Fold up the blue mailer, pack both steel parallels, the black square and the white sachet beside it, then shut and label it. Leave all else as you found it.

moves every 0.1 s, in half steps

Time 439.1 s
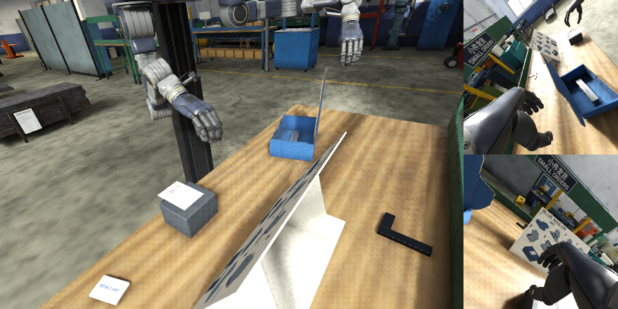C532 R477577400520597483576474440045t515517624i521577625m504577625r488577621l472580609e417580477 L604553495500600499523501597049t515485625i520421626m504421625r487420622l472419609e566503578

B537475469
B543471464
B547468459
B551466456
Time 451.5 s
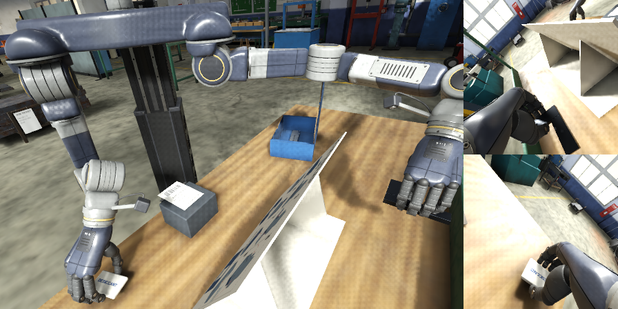C532 R423619322500600500472500404043t515517624i521575625m504575625r488573621l472590609e381604399 L582587340501600501565499576018t515470624i521437625m503437626r487438622l473441609e559535421

R499446502e517498468 L437420454e502460490
R499446502e513506477 L437422454e501458483
R497446501e521500463 L437420454e499460478
R496448500502498501500 L436418452e497458472
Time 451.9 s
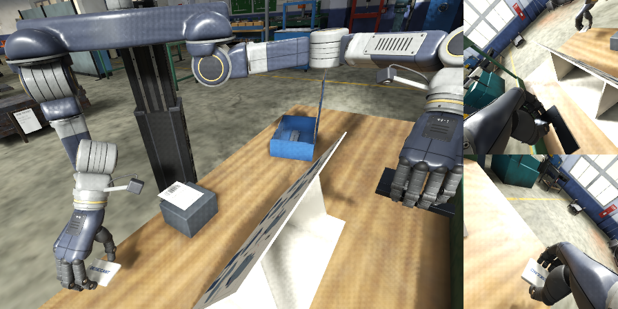C532 R423609322500600499473499404043t515517624i521575625m504575625r488572621l472590609e385604393 L571573330501600501565499576018t515470624i521437625m503437626r487438622l473441609e560526418

R488454497502496501500 L435420453e495458467
R481458494501492498500 L435420453e492460468
R471466491500488500500 L434426461e492460470
R462470487500486500500i499492499r499500500 L434434472e493474477
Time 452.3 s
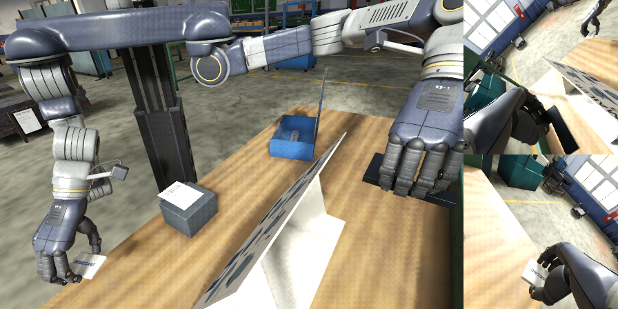C532 R418599320500600500480500402043t515517624i521575625m504575625r488572621l472590609e387603387 L555555319501600501565499576018t515470624i521437625m503437626r487438622l473441609e558516411

R458474486500484500500 L429452497e498494495
R456476485500482500500 L423470520e501496522
R455474482498480499500 L419486544e501492547
R453474483498480499500 L415496563t501465484i499520492r501506498e501494557
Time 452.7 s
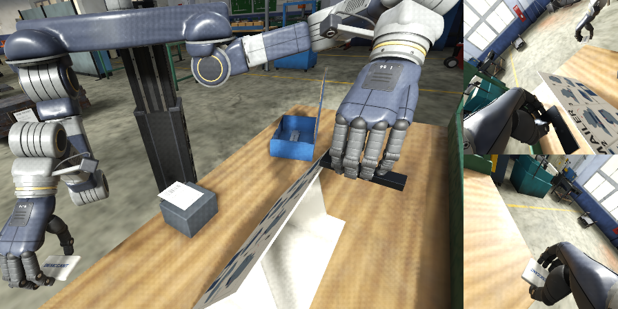C532 R409594316500600500494500400043t515517624i521575625m504575625r487572621l472590609e386602385 L538550325501600500565499576018t515470624i521437625m503437626r487438622l473441609e558514416

R455476484500482500500 L414504569e498496563
R455478482500482500500 L413506566e495492559
R455478482500482500500 L412510559e494492548
R454476481500482500500 L411516552e498508530
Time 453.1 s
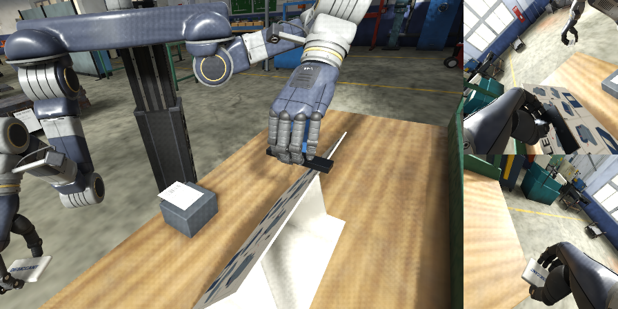C532 R399588311500600500508500400043t515517624i521575625m504575625r487572621l472590609e384601379 L519552338501600500565499576018t515470624i521437625m503437626r487438622l473441609e557513429

R453478483500482500500 L410528534e505522504
R455478484500482500500 L409536516e506512483
R455476482500482500500 L408546500e506494463
R455476482500482500500 L407552491e503482444
